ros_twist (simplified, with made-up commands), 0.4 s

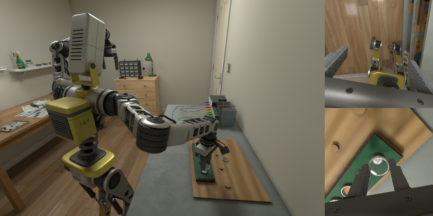R 140 -565 78, 0 0 -100, -96 27 0, 36. L 368 166 454, 0 0 -100, 0 -100 0, 110. Base. Camera -421 -664 591, 81 45 -39, 47 -88 -4

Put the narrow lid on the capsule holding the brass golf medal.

right_twist: {linear: {x: 0.119, y: 0.013, z: -0.017}, angular: {x: 0.00, y: -0.01, z: 0.49}}
right_gripper: {position: 0.026}
left_twist: {linear: {x: 0.000, y: 0.000, z: 0.000}, angular: {x: 0.00, y: 0.00, z: 0.00}}
left_gripper: {position: 0.110}
cmd_vel: {linear: {x: 0.000, y: 0.000}, angular: {z: 0.000}}
